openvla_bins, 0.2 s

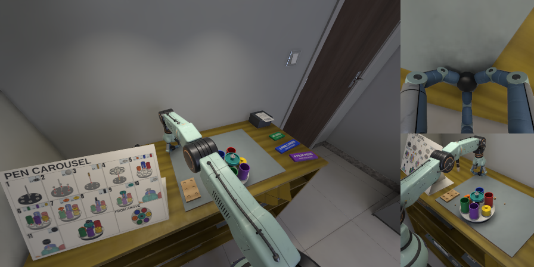R -182 99 880, -2 76 65, -96 16 -22, 27, tips 0 -22 131, 19 11 131, -18 10 131. Base. Camera 649, 0 -78 -62

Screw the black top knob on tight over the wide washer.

130 118 119 128 128 128 22 128 128 128 128 128 128 128 128 128 128 128 128
